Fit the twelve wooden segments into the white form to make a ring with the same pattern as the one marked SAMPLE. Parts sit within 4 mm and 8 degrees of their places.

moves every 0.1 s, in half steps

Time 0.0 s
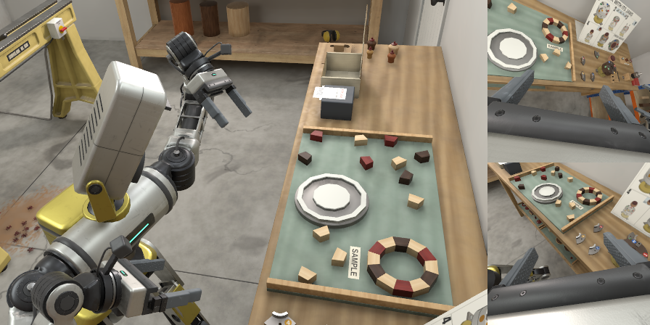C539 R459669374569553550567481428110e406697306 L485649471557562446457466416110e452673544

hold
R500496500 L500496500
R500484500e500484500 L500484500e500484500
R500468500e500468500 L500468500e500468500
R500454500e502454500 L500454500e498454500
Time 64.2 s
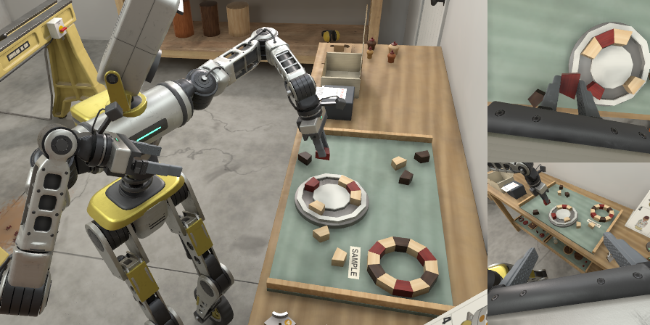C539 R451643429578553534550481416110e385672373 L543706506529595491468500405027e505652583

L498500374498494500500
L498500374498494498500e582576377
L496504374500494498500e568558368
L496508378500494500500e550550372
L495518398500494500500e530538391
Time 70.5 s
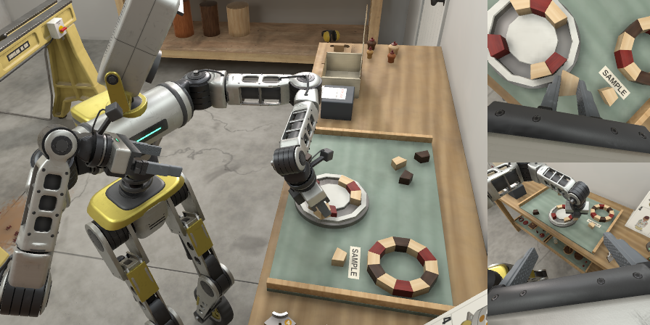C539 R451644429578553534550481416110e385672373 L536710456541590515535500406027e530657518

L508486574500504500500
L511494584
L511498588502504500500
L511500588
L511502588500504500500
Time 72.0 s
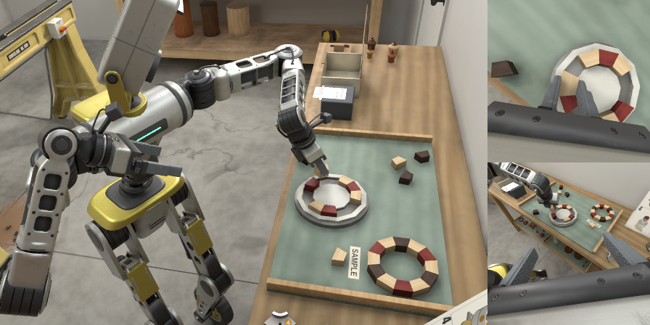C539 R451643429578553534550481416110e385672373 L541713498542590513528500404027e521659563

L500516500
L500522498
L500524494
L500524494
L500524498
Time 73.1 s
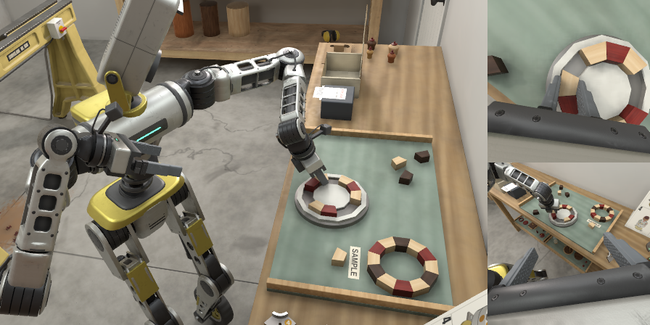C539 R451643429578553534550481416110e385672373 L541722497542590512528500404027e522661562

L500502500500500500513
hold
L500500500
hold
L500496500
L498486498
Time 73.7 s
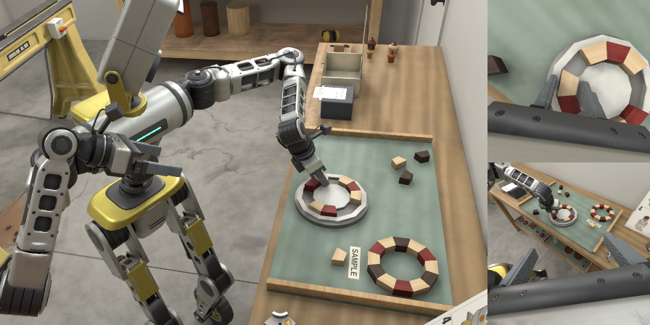C539 R451644429578553534550481416110e385672373 L541722497542590512528500404040e522661562

L496472498
L502460500500498500500
L514454506
L536460513500496500500
L557472520500494498500
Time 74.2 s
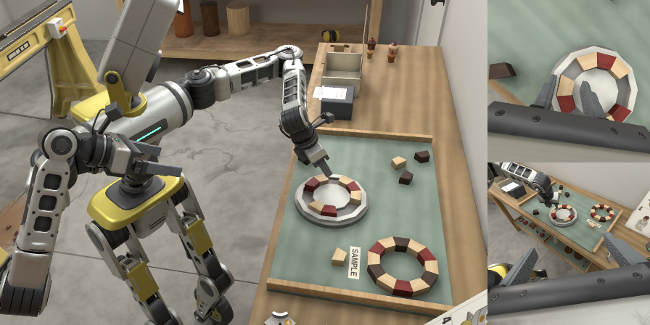C539 R451643429578553534550481416110e385672373 L544712498542590513530500405040e521659563

L583484525500492498500e496492510
L601492531502490498500e498494506
L613498536502490496500e502496500
L617500538502490496500e504500494
L617502538502492496500e510500486
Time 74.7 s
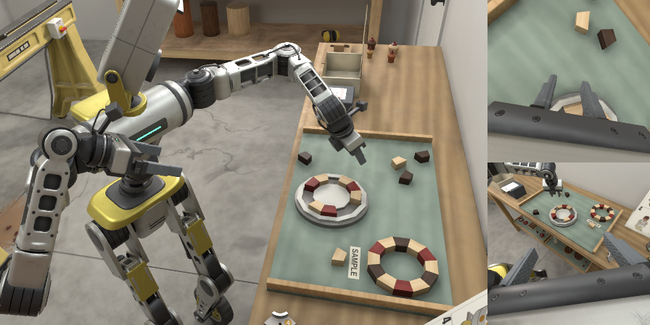C539 R451643429578553534550481416110e384672373 L567710506542589517537500407040e520658564

L611504536502492496500e513502478
L597512533502490496500e515502473
L583520527502490496500e515504469
L569532524502492496500e513506472
L555540520502494496500
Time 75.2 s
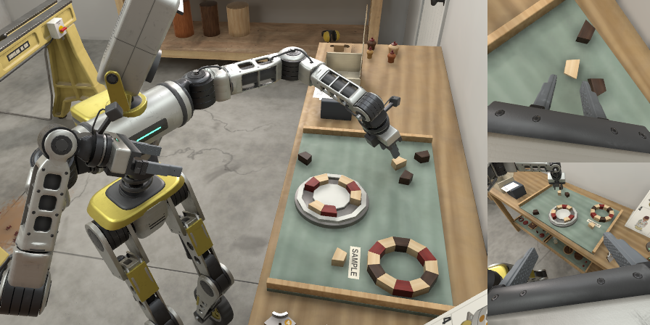C539 R451644429578553534550481416110e385672373 L595714515543588522546500411040e524659557

L536540513502496496500
L520532505500498498500
L508520504500498498500
hold
hold
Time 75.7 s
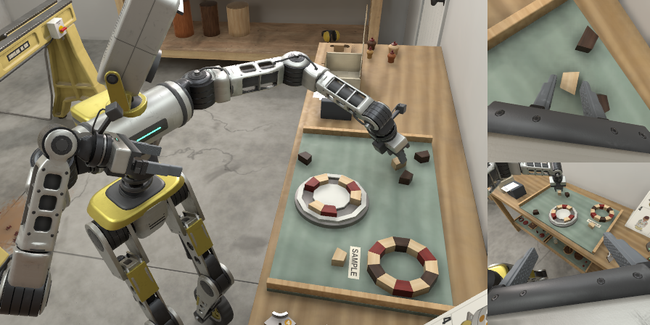C539 R451643429578553534550481416110e385672373 L600721517544587524548500412040e525661553

hold
L504508500
L508516500
L508522500
L506520502
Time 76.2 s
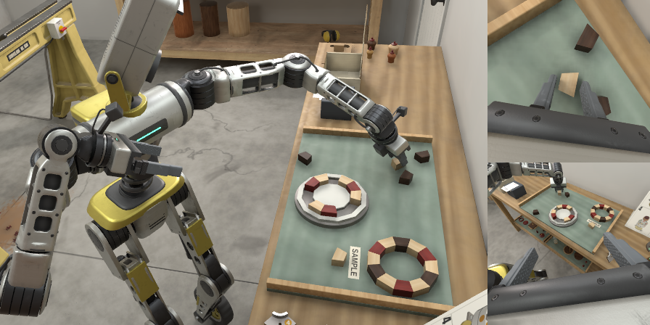C539 R451644429578553534550481416110e385672373 L601724517544587524548500412040e526661552

L504512502500502500500
L502504502500502500480
L500498500
hold
hold
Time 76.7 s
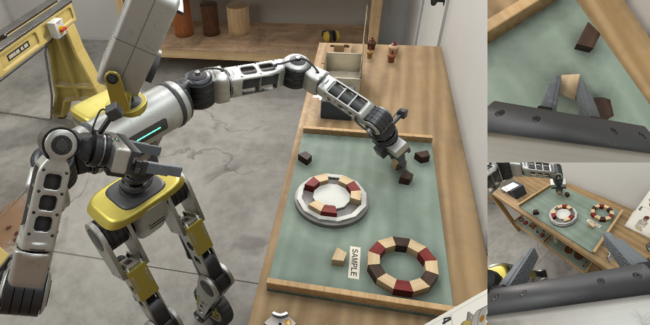C539 R451644429578553534550481416110e385672373 L602725517544587524547500412027e526662552

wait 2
L500498500500500500490
hold
L500500500
hold
L500494500
L500480500
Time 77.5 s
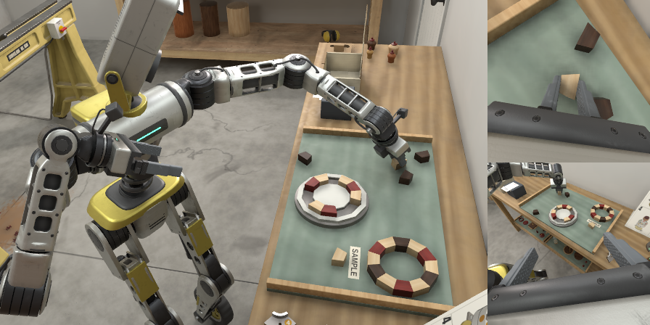C539 R451644429578553534550481416110e385672373 L602725517544587524547500412027e526662552

L498460498
L494442494
L485436484500502500500
L475442475
L463458463500504500500
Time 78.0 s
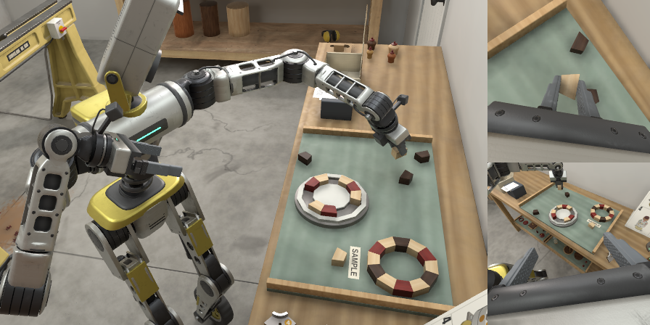C539 R451643429578553534550481416110e385672373 L599711514544587523546500411027e525658554

L452470450500508500500
L442484438500508502500
L432492428500508502500e504492486
L425498420500508500500e509490474
L421500419500508500500
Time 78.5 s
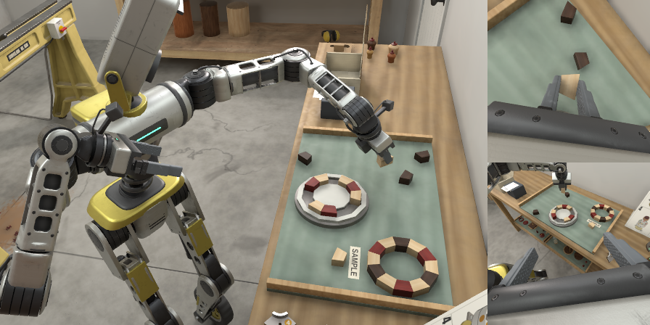C539 R451643429578553534550481416110e385672373 L585707500546587520541500409027e526656551

L419502417500508502500
L419502417500508502500
L419502417500508500500
L421504419500508500500
L428512424500508500500
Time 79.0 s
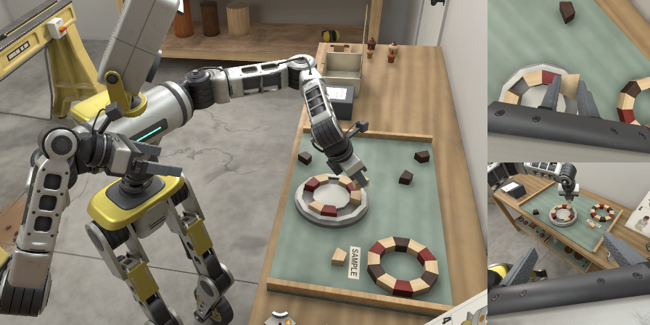C539 R451644429578553534550481416110e385672373 L561707475547586517533500406027e529657538

L440520438500506502500
L459526455500506502500e501506460
L477528475e501504478
L490522490
hold
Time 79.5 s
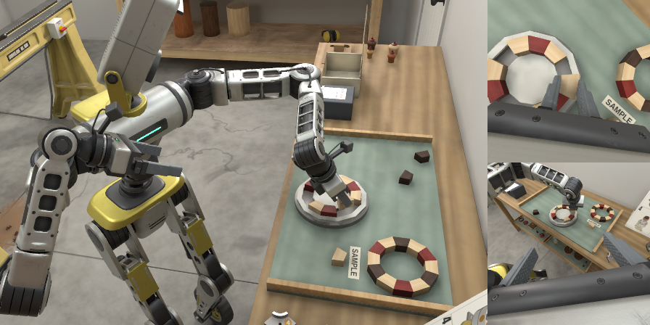C539 R451643429578553534550481416110e385672373 L551713465547587515529500404027e530658529

L500502500
L500500500
hold
L500504500
L500512500500502498500
L500520502
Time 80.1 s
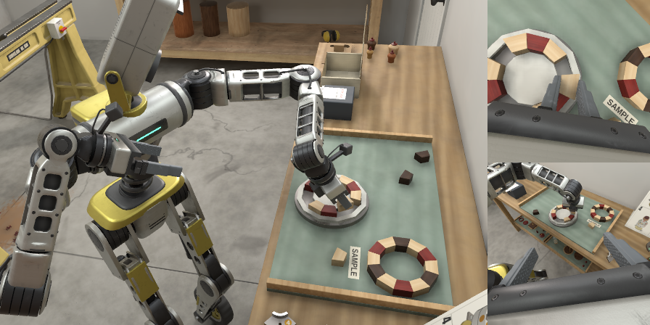C539 R451644429578553534550481416110e385672373 L551715465548587514528500404027e530659529

L498524504
L498524504
L498524502
L498520500
L500516500
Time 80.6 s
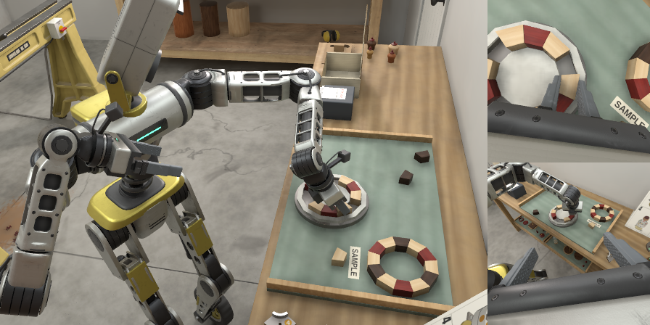C539 R451644429578553534550481416110e385672373 L551721466548586514528500404027e530662529

L500512500
hold
hold
hold
L500500500500500500513
hold
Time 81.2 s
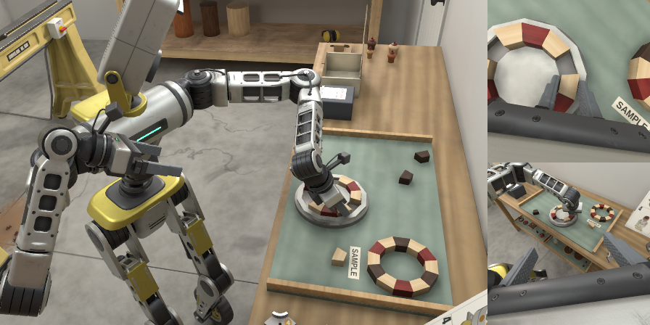C539 R451644429578553534550481416110e385672373 L551722466548586514528500404040e530662529

hold
hold
L498494500
L494480498
L498466500500498500500
L506454506500496500500
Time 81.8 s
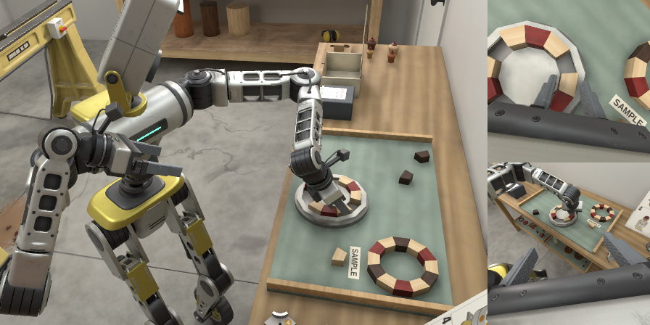C539 R451643429578553534550481416110e385672373 L550718466548586515529500404040e530661529

L523454517500492500500
L541464529500484500500
L563480540500478500500
L584490549500474500500
L596496557500472500500e501494518
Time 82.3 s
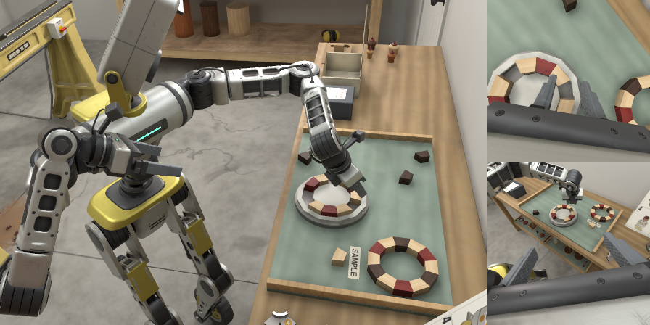C539 R451644429578553534550481416110e385672373 L563710474545587522543500410040e530658534

L600500559500472500500e498496510
L600502561500470500500e502500500
L598504561500470500500e502504490
L592508557500472498500e503504478
L582514549500472498500e503506466
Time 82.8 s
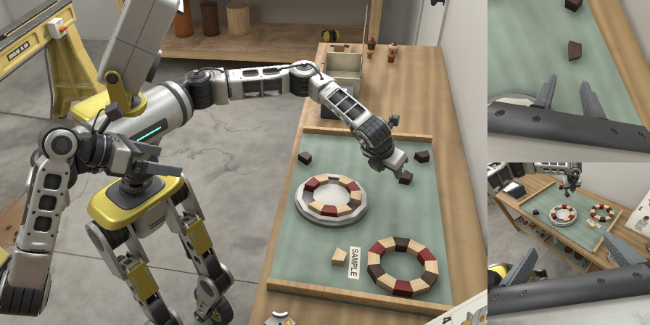C539 R451644429578553534550481416110e385672373 L587711488538587532564500423040e530658532

L567526542500474498500
L553536536500476500500
L539540527500482500500
L523538515500488498500
L510526508500494498500
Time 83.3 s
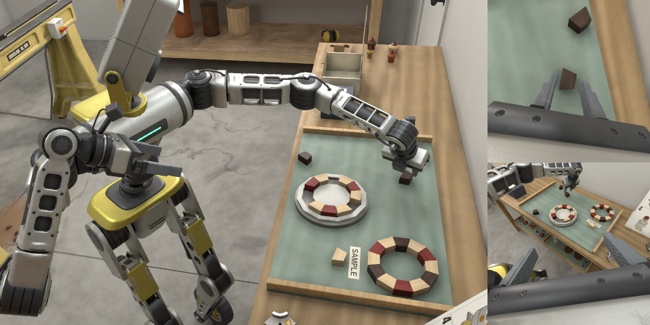C539 R451644429578553534550481416110e385672373 L602719499530587539579500439040e530662522

hold
hold
hold
hold
L502510502
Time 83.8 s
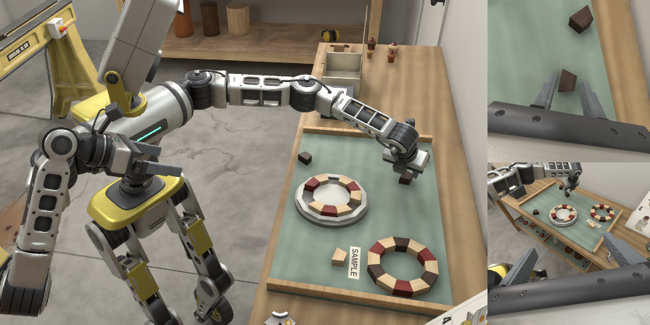C539 R451643429578553534550481416110e385672373 L603721499530587539580500440040e530663522

L502518504
L504522504502500500500
L504520504
L502512502
L500504502500500500480
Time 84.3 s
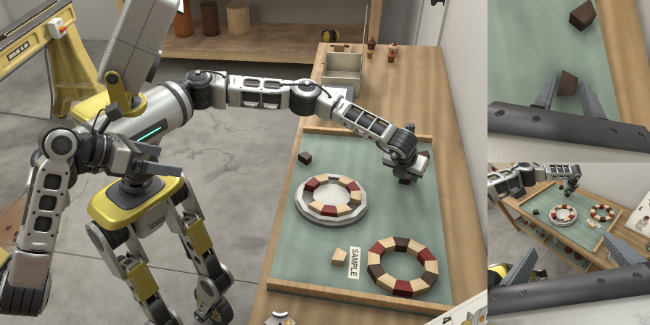C539 R451643429578553534550481416110e385672373 L603725500530587540580500440040e530665520

hold
L500498500
hold
hold
hold
hold
